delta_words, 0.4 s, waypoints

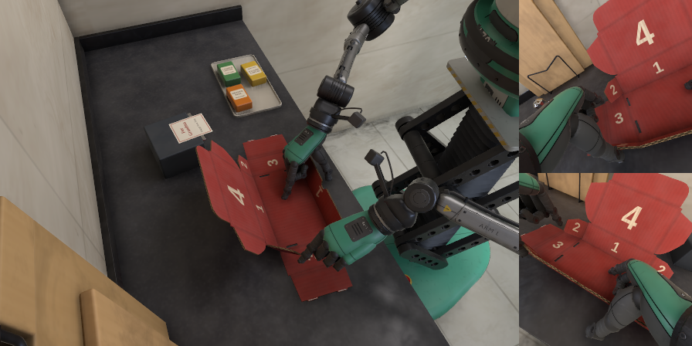R 111 732 531, 17 93 -34, -89 1 -45, 71, tips 15 -10 122, 15 108 123, 6 44 74, -10 40 66, -21 39 59. L 131 702 351, -18 98 8, 90 14 41, 64, tips 15 8 124, 15 -101 125, 6 -43 74, -10 -40 66, -21 -39 60. Base. Camera 743, 0 79 61, 100 0 0

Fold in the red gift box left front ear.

R right 2 down 10 away 2 tipaway 1 tipright 1 close 15t497503501i497497500m500500499r500500500l501500499 L left 33 away 2 cw 1 tipright 1 close 1t500499500i500500500m500500501r500500500l500500501 B500500500
